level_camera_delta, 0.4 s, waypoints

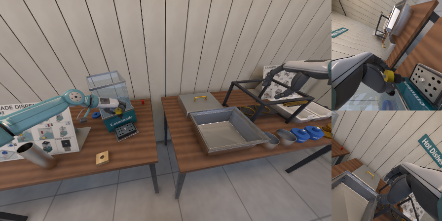R 388 200 356, -5 95 30, -15 -31 94, 47, tips 15 16 125, 21 78 126, 4 78 125. L -275 418 485, 1 90 44, -93 17 -32, 39, tips 15 -20 125, 22 -73 126, 4 -75 126. Base. Head 6 40. Camera 603, 0 65 76, 100 0 0

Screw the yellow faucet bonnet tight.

R500500500i500500500m500501500 L504499500501450499505t500502500i500497500m500500500
